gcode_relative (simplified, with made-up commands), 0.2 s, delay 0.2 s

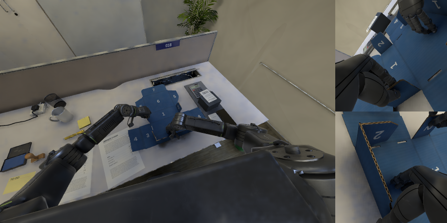R 380 -115 771, -29 -23 -93, 75 55 -37, 78, tips 13 -6 104, 18 86 105, 3 84 105, -11 86 102, -23 85 87. L 530 27 809, 17 -7 -98, -17 98 -9, 0, tips 12 -31 104, 17 -42 105, 3 -43 104, -10 -43 103, -23 -40 91. Base. Camera 121 -16 1458, 54 -13 -83, -23 -97 0

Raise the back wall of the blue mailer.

T1 G91 G1 X0.0 Y0.0 Z0.0 A0.0 B0.0 C0.0 S80.6
T1 M100 (middle) -0.7 1.1 -0.2
T2 G91 G1 X-13.5 Y-4.3 Z-2.0 A2.7 B-7.8 C0.1 S0.0
